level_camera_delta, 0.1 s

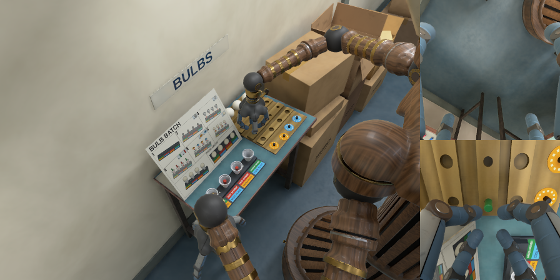R 83 1135 965, 0 100 0, 8 0 -100, 39, tips 0 -29 179, 29 0 179, 0 29 179, -29 0 179. L -75 957 315, 0 100 0, 67 0 75, 195, tips 0 110 179, 110 0 179, 0 -110 179, -110 0 179. Base. Camera 1219, -9 78 62, 99 11 0

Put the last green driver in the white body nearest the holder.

R505508510500500500501t500500500i500500500m500500500r500500500 L500500500500500500500 B500500500
